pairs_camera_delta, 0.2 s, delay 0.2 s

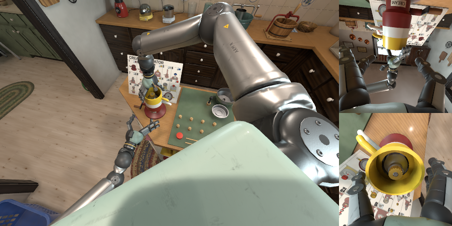R -111 -124 734, 0 54 84, -85 44 -28, 126, tips 0 -80 142, 23 78 144, 0 78 144, -23 79 144. L -158 35 655, 25 -82 52, -97 -21 14, 93, tips 0 56 145, 23 -99 132, 0 -54 146, -23 -99 133. Base. Head -29 57. Camera 740, 0 -54 -84

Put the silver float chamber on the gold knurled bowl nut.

R: position x=+0 y=-7 z=-10 rotation rx=+0.0 ry=+0.0 rz=+0.0 thumb thumb_x=+0 thumb_y=+0 thumb_z=+0 index index_x=+0 index_y=+0 index_z=+0 middle middle_x=+0 middle_y=+0 middle_z=+0 ring ring_x=+0 ring_y=+0 ring_z=-1 | L: grip=-1 thumb thumb_x=+0 thumb_y=+0 thumb_z=+0 index index_x=+0 index_y=-4 index_z=-4 middle middle_x=+0 middle_y=-1 middle_z=+0 ring ring_x=+0 ring_y=-4 ring_z=-4 | base forward=+0 left=+0 turn_left=+0.0
